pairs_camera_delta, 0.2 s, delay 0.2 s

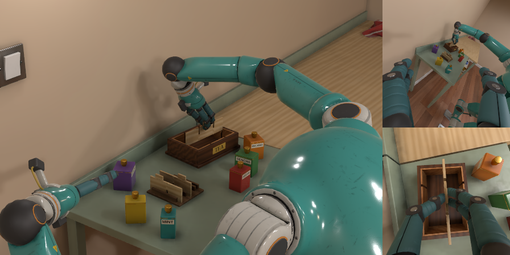R 42 -15 1981, 38 65 65, 71 25 -66, 0, tips 0 -8 145, 12 8 146, -12 8 146. L -220 114 1222, 19 -15 97, 92 -31 -23, 126, tips 0 75 145, 12 -74 147, -12 -74 147. Base. Camera 918, 1 -91 -42

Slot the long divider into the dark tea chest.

R: position x=+0 y=+2 z=+1 rotation rx=+0.0 ry=+0.1 rz=-0.1 thumb thumb_x=+0 thumb_y=+30 thumb_z=-19 index index_x=+0 index_y=-26 index_z=-15 middle middle_x=+0 middle_y=-26 middle_z=-15 | L: position x=+0 y=+0 z=+0
